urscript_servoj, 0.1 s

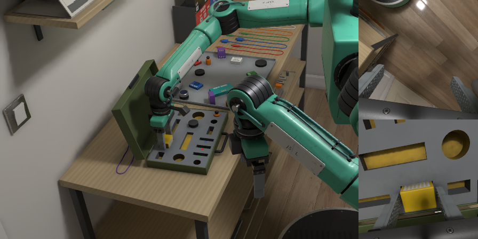R joints 85 9 -104 69 -89 73 -111, 662 10 47, 0 1 -100, 15 99 1, 58. L joints 111 96 -82 125 106 -115 49, 342 491 343, -1 0 -100, -30 96 0, 110. Torso joints 661. Base. Camera 295 1333 1118, 19 -79 -59, -98 -16 -10
servoj([1.4792, 0.1576, -1.8211, 1.2047, -1.5585, 1.2808, -1.9392]) # right
rq_move(121) # right
servoj([1.9343, 1.6841, -1.4303, 2.1874, 1.8428, -2.0023, 0.8607]) # left
rq_move(0) # left
set_torso([0.661])
set_base([0.000, 0.000, 0.0000])

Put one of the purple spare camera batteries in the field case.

servoj([1.5082, 0.1770, -1.8086, 1.2394, -1.5454, 1.3053, -1.9296]) # right
rq_move(107) # right
servoj([1.9347, 1.6845, -1.4297, 2.1884, 1.8433, -2.0027, 0.8615]) # left
set_base([0.000, 0.000, -0.0001])
